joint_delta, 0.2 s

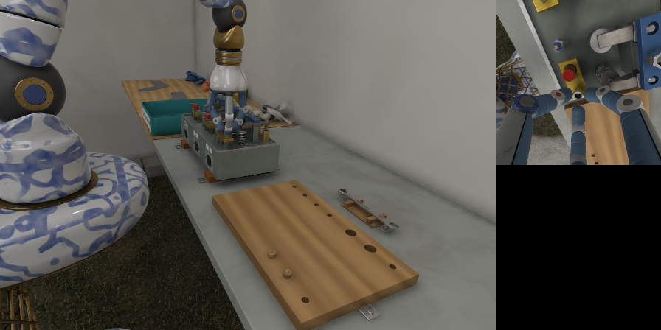R joints -23 16 -10 117 5 48 58, 439 98 128, 0 2 -100, 67 -74 -1, 19, tips 0 -17 147, 15 9 146, -15 9 147. Torso joints 516. Base. Camera 163 -577 354, 41 82 -41, 90 -43 4

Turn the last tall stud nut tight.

R545499552500479499219501t500500500i500500500m500500500 B500500500
